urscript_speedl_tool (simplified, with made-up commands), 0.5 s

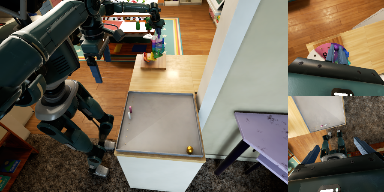R -157 332 444, 0 100 0, -10 0 -100, 110. L 91 564 1187, 21 93 30, 81 0 -58, 12. Base. Camera 801, -3 74 68, 100 4 0

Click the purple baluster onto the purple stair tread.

right: speedl(in_tool([0.000, 0.000, 0.000, 0.00, 0.00, 0.00]), a=5)
right: rq_move(0)
left: speedl(in_tool([-0.008, 0.000, 0.027, 0.00, 0.00, 0.00]), a=5)
left: rq_move(254)
set_base([0.000, 0.000, 0.000])
